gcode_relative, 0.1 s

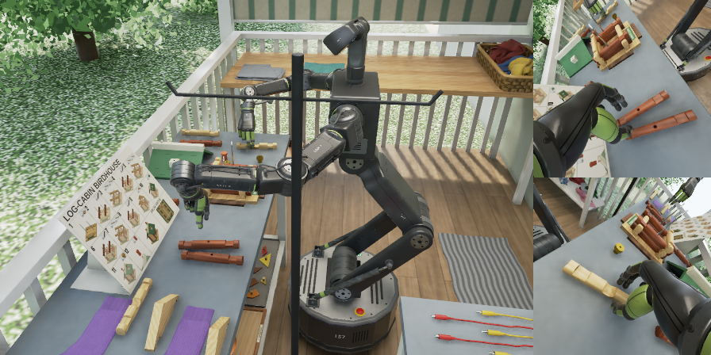R 457 -197 31, -1 0 -100, -12 99 0, 36, tips 15 21 125, 24 72 125, 7 73 125, -10 41 66, -21 39 60. L 460 522 131, -3 15 -99, -14 98 16, 37, tips 15 -21 124, 24 -73 125, 6 -73 125, -10 -40 66, -21 -39 60. Base. Camera 59 1535 942, 16 -83 -53, -98 -17 -3

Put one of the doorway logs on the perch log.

T1 G91 G1 X0.2 Y0.2 Z-3.2 A0.0 B0.0 C0.0 S36.3
T2 G91 G1 X0.0 Y0.0 Z0.0 A0.0 B0.0 C0.0 S37.0
